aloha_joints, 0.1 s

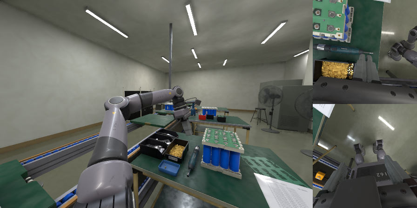R joints 160 -10 -127 53 -11 106 -130, 341 20 359, 0 0 -100, 0 -100 0, 94. L joints 2 119 3 79 -46 89 -58, 389 518 210, 24 -26 -94, -77 -64 -2, 4. Torso joints 239. Camera 86 88 407, 30 95 -11, 95 -30 0
[0.043, 2.071, 0.055, 1.372, -0.796, 1.548, -1.007, 0.05, 2.784, -0.172, -2.214, 0.927, -0.193, 1.857, -2.272, 1.00, 0.239]

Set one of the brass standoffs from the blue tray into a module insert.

[0.145, 2.051, -0.006, 1.444, -0.804, 1.393, -0.766, 0.00, 2.783, -0.172, -2.214, 0.926, -0.193, 1.858, -2.272, 1.00, 0.239]
